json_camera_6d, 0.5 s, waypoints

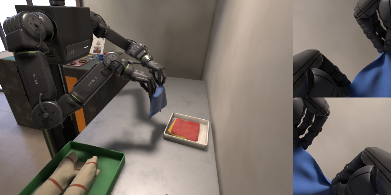R 20 -25 703, 37 82 43, 92 -26 -30, 0, tips 13 33 105, 19 41 105, 3 42 105, -10 38 102, -24 40 92. L 60 -66 780, 24 95 18, -70 4 71, 0, tips 10 -34 104, 17 -44 106, 3 -46 105, -11 -38 102, -24 -40 92. Base. Camera 1383, 3 -88 -48
{"right": {"position": [0.020, -0.025, 0.703], "rotation": [0.132, -0.510, 0.850, 0.919, -0.259, -0.298], "gripper": 0.000, "thumb": [0.013, 0.033, 0.105], "index": [0.019, 0.041, 0.105], "middle": [0.003, 0.042, 0.105], "ring": [-0.010, 0.038, 0.102], "little": [-0.024, 0.040, 0.092]}, "left": {"position": [0.060, -0.066, 0.780], "rotation": [-0.671, 0.299, -0.678, -0.700, 0.044, 0.713], "gripper": 0.000, "thumb": [0.010, -0.034, 0.104], "index": [0.017, -0.044, 0.106], "middle": [0.003, -0.046, 0.105], "ring": [-0.011, -0.038, 0.102], "little": [-0.024, -0.040, 0.092]}, "base": [0.000, 0.000, 0.000]}

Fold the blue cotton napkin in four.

{"right": {"position": [0.021, -0.024, 0.702], "rotation": [0.133, -0.509, 0.850, 0.919, -0.257, -0.298], "gripper": 0.000, "thumb": [0.015, 0.057, 0.093], "index": [0.016, 0.026, 0.099], "middle": [0.004, 0.037, 0.102], "ring": [-0.010, 0.039, 0.103], "little": [-0.024, 0.040, 0.092]}, "left": {"position": [0.061, -0.065, 0.779], "rotation": [-0.672, 0.299, -0.678, -0.700, 0.043, 0.713], "gripper": 0.000, "thumb": [0.015, -0.055, 0.093], "index": [0.016, -0.028, 0.099], "middle": [0.004, -0.042, 0.103], "ring": [-0.011, -0.038, 0.102], "little": [-0.024, -0.040, 0.092]}, "base": [-0.014, 0.137, -0.232]}
